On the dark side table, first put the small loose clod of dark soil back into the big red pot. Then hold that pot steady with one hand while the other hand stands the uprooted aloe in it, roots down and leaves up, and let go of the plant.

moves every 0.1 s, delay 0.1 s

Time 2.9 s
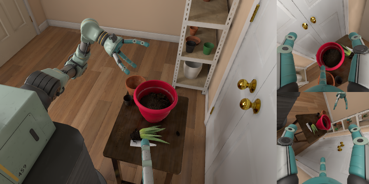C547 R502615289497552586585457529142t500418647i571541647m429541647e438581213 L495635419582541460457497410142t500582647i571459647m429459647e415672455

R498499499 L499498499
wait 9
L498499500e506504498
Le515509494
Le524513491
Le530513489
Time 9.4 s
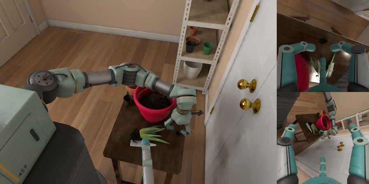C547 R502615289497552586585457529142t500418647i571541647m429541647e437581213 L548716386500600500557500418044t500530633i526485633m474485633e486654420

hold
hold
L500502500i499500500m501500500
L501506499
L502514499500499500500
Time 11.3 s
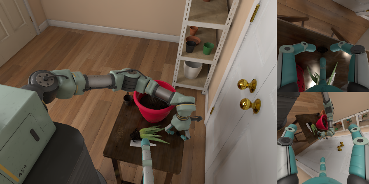C547 R502614289497552586585457529142t500418647i571541647m429541647e437581213 L549728386500600500558500418043t500530633i525485633m475485633e486660416

L498504500
L498505500
L499504500
L499504500
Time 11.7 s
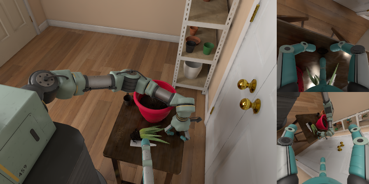C547 R502614289497552586585457529142t500418647i571541647m429541647e437581213 L549730386500600500558500418043t500530633i525485633m475485633e486661416

L499504500
L499498500
Lt500499500
hold
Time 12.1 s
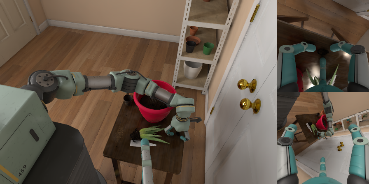C547 R502614289497552586585457529142t500418647i571541647m429541647e437581213 L549731386500600500558500418042t500529633i525485632m475485632e486661416

hold
Li501500500
hold
Lt500495500i496503500m504503500
L499497499
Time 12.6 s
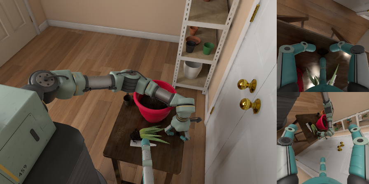C547 R502614289497552586585457529142t500418647i571541647m429541647e437581213 L549731386500600500558500418042t500529633i525485633m475485633e486661416

L499496499t500495500m504503500
Lt500497500i496502500m504502500
Lt500498500i496502500m504502500
Lt500497500i496502500m504502500
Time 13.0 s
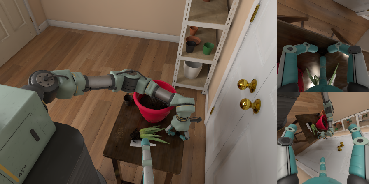C547 R502614289497552586585457529142t500418647i571541647m429541647e437581213 L549730386500600500558500418030t500523633i520488633m480489633e486661416

Lt500497500i496502500m504502500
Lt500496500i496502500m504502500
Lt500496500i496503500m504503500
Lt500496500i496503500m504503500
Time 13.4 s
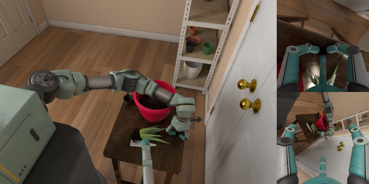C547 R502614289497552586585457529142t500418647i571541647m429541647e437581213 L549730386500600500558500418021t500519633i516491633m484491633e486661416

Lt500496500i496503500m504503500
Lt500496500i495502500m505502500
Lt500500499i498501499m502501499
Lt500498497i495502496m504502496
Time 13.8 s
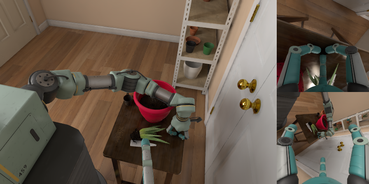C547 R502614289497552586585457529142t500418647i571541647m429541647e437581213 L549730386500600500558500418014t500516634i513493634m487493634e486661416

Lt500497496i494503494m505503495
Li494503495
hold
Lm505502497
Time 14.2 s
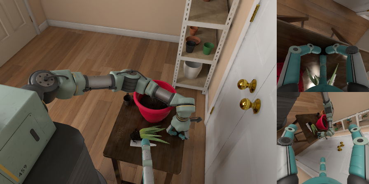C547 R502614289497552586585457529142t500418647i571541647m429541647e437581213 L549730386500600500558500418015t500517632i513493633m487493632e486661416

hold
L499495500
L499492500
L499484500
L498476500
L498463500501500498500
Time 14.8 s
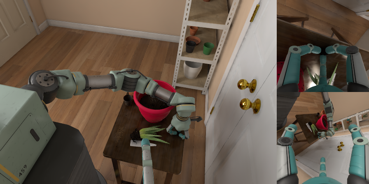C547 R502615289497552586585457529142t500418647i571541647m429541647e437581213 L549728386500600500558500418015t500517632i513493633m487493632e486660416

L497450501502500496500
L495439502503499493500
L494432503503499492500
L493430503503499491500
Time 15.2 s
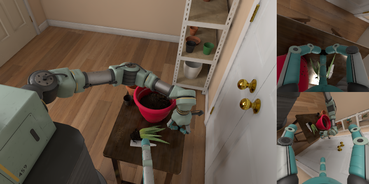C547 R502615289497552586585457529142t500418647i571541647m429541647e437581213 L549714386504600502558499418015t500517632i513493633m487493632e486653421

L493429504504500491500
L490431507504500490500e494471516
L485433512504499490500
L475445522504499490500
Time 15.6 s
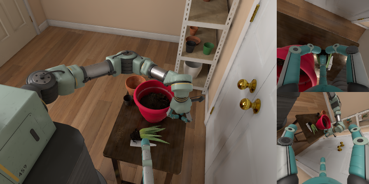C547 R502614289497552586585457529142t500418647i571541647m429541647e437581213 L547692388515599506558496419015t500517632i513493633m487493632e484642428

L465458533504499491500
L456475542504500492500
L452487547503500493500
L452497546502500495500
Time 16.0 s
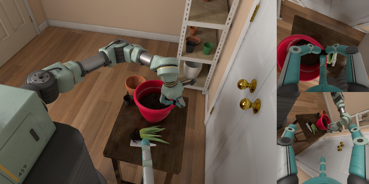C547 R502615289497552586585457529142t500418647i571541647m429541647e437581213 L538676397526596510558493419015t500517632i513493633m487493632e474635440

L457502542502500496500
L469507529501500497500
L482510515
L493509505
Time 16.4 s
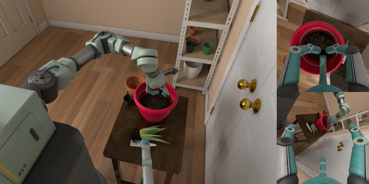C547 R502614289497552586585457529142t500418647i571541647m429541647e438581213 L524676412532594512558491419015t500517632i513493633m487493632e456633453

hold
L499501500
hold
hold
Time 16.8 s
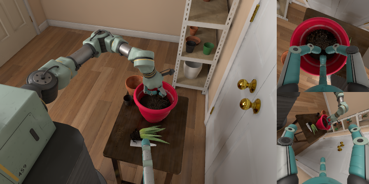C547 R502615289497552586586457529142t500418647i571541647m429541647e438581213 L523679413532594512558491419015t500517632i513493633m487493632e454633455

hold
L500504500
L501512500
L501527501
L501540502
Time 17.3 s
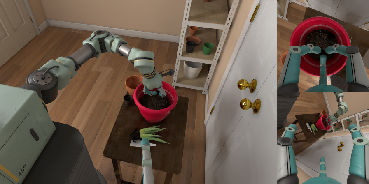C547 R502614289497552586585457529142t500418647i571541647m429541647e438581213 L523680413532594512558491419015t500517632i513493633m487493632e454633455

L500550502
L500553501
L499546499
L499535499
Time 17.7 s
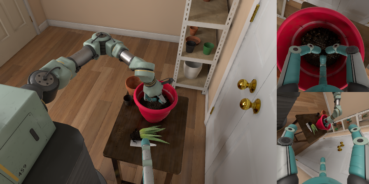C547 R502614289497552586585457529142t500418647i571541647m429541647e438581213 L523695414532594512558491419015t500517632i513493633m487493632e453637455

L499521499
L499512500t500497499i493503495m504503498
L499506499
hold
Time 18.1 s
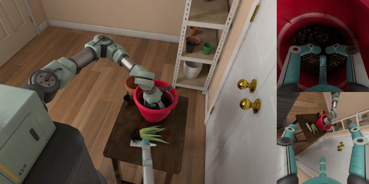C547 R502615289497552586585457529142t500418647i571541647m429541647e438581213 L523705414532594512558491419015t500517632i513493633m487493632e454639454

L499499499
hold
hold
hold
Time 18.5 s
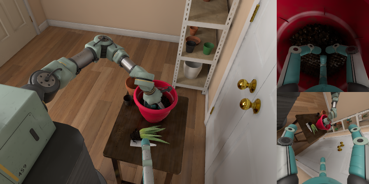C547 R502614289497552586585457529142t500418647i571541647m429541647e438581213 L523706414532594512558491419015t500517633i512493632m487494632e454640454

hold
Lt500498499i497502498m503501499
Lt500500499i499500500m501500500
Lt500502500i501499500m499499500
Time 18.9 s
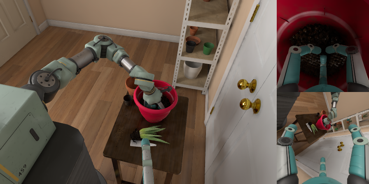C547 R502614289497552586585457529142t500418647i571541647m429541647e438581213 L523706414532594512558491419015t500517633i513493632m487494632e454640454

Lt500503500i503498500m497498500
Lt500504500i504498500m496498500
Lt500507500i507496500m493496500
Lt500505500m494496500
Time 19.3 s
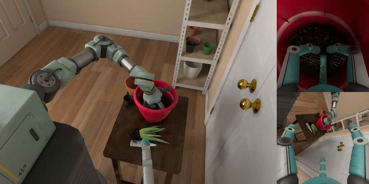C547 R502614289497552586585457529142t500418647i571541647m429541647e438581213 L523706414532594512558491419020t500520633i515492632m485493632e454640454

Lt500503500i504497500
Li502498500
Lm500499500
hold
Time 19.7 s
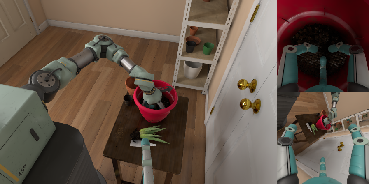C547 R502614289497552586585457529142t500418647i571541647m429541647e438581213 L523706414532594512558491419032t500525633i520489632m479489633e454640454

hold
Lt500499500
hold
L499495499
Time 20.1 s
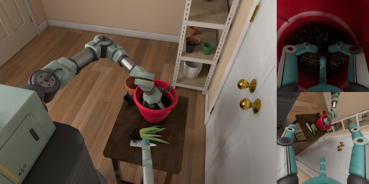C547 R502614289497552586585457529142t500418647i571541647m429541647e438581213 L523706414532594512558491419032t500524633i521488632m479488633e454640454

L499490499
L499479500
L499466500
L499452500
